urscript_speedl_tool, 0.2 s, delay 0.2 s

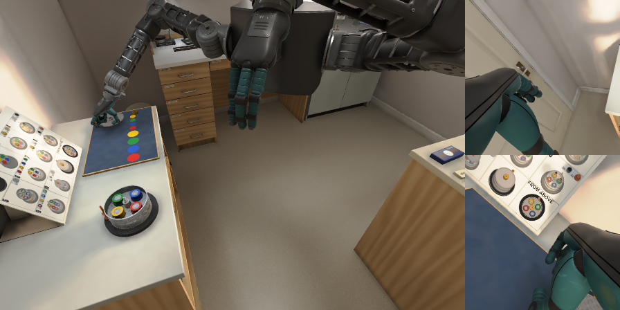R -611 611 912, -2 100 -2, -88 -2 -48, 23, tips 16 21 106, 16 74 107, 6 44 74, -10 40 66. L 22 207 371, 0 100 0, 40 0 92, 96, tips 15 12 123, 21 -106 124, 4 -106 125, -13 -107 122. Base. Camera 1537, -3 67 75, 100 4 0

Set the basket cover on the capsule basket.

speedl(in_tool([-0.195, 0.003, 0.022, -0.03, -0.02, 0.25]), a=5) # right
rq_move(193) # right
set_thumb([0.000, 0.000, 0.000]) # right
set_index([0.000, 0.000, 0.000]) # right
set_middle([0.000, 0.000, 0.000]) # right
set_ring([0.000, 0.000, 0.000]) # right
speedl(in_tool([0.000, 0.000, 0.000, 0.00, 0.00, 0.00]), a=5) # left
rq_move(0) # left
set_thumb([0.000, 0.000, 0.000]) # left
set_index([0.000, 0.000, 0.000]) # left
set_middle([0.000, 0.000, 0.000]) # left
set_ring([0.000, 0.000, 0.000]) # left
set_base([0.000, 0.000, 0.00])
